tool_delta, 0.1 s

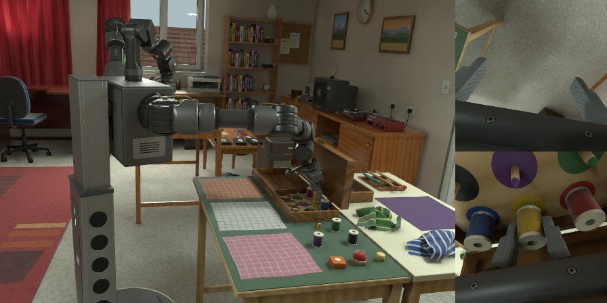R 397 580 1487, 38 92 8, -20 0 98, 31. L -291 325 1962, 0 100 0, -51 0 86, 110. Base. Camera 642, 1 27 96, 100 -5 0

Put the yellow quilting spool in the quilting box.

R503500507500500500494 L500500500 B500500500
